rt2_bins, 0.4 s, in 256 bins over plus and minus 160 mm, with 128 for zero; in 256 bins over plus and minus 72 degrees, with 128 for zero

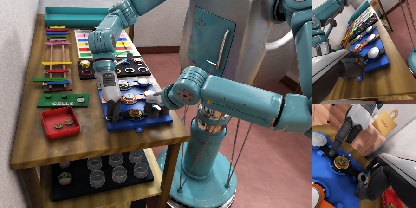R 506 41 823, 0 0 -100, 24 97 0, 16, tips 17 25 107, 17 67 108, 7 45 63. L 404 128 829, 0 -2 -100, -19 98 -2, 0, tips 33 -78 94, 29 -110 121, 5 -40 64. Base. Camera 735 593 1297, -47 -67 -57, -86 51 11

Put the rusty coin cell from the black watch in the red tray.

0 128 128 128 128 128 128 201 128 126 128 128 131 128 128 127 134 128 128 128 128 128 128 255 128 128 128 128 128 128 128 128 128 128 128 128
